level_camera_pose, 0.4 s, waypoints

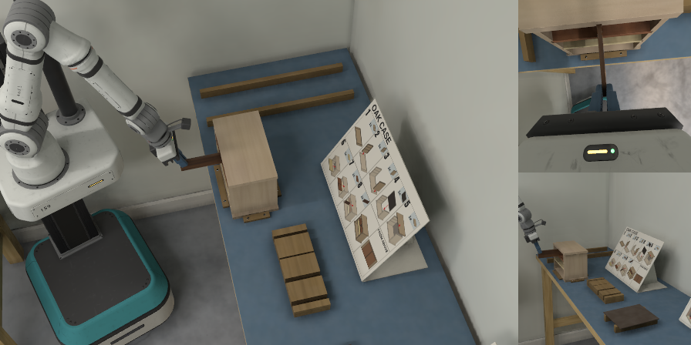R -279 1516 1152, 34 94 7, 22 0 -98, 7. Base. Camera 1680, -3 81 59, 100 4 0
R430879538534594507522500402007 B500500500

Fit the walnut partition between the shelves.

R440879540534594507522500402000
